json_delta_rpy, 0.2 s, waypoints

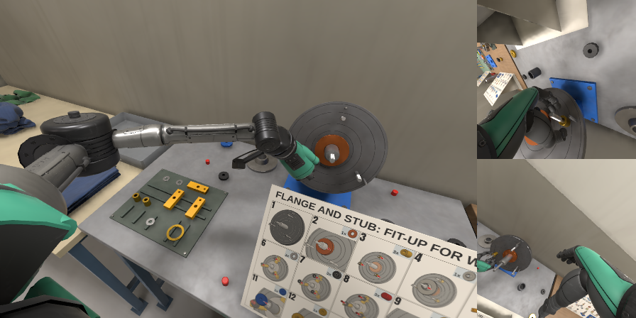R 474 -151 594, 0 0 -100, 100 0 0, 96, tips 15 -12 123, 21 106 124, 4 106 125, -13 107 122, -28 104 102. L 563 80 172, 88 5 -48, 27 76 59, 40, tips 14 -19 124, 24 -74 126, 6 -74 125, -10 -41 64, -22 -40 58. Base. Head 26 39. Camera 90 37 563, 68 33 -65, 43 -90 -1

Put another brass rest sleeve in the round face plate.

{"right": {"position": {"x": -1.1, "y": 0.5, "z": 0.9}, "rotation": {"roll": 0.0, "pitch": -0.1, "yaw": 0.0}}, "left": {"position": {"x": -39.7, "y": 19.2, "z": 10.7}, "rotation": {"roll": 0.4, "pitch": -0.1, "yaw": 0.0}, "thumb": {"thumb_x": 0.1, "thumb_y": -0.3, "thumb_z": 0.3}, "index": {"index_x": 0.0, "index_y": -0.7, "index_z": 0.0}, "middle": {"middle_x": -0.5, "middle_y": 0.1, "middle_z": 0.4}, "ring": {"ring_x": 0.0, "ring_y": 0.0, "ring_z": 0.8}, "little": {"little_x": 0.2, "little_y": 0.0, "little_z": 0.0}}, "base": {"forward": -0.2, "left": 0.1, "turn_left": -0.1}}
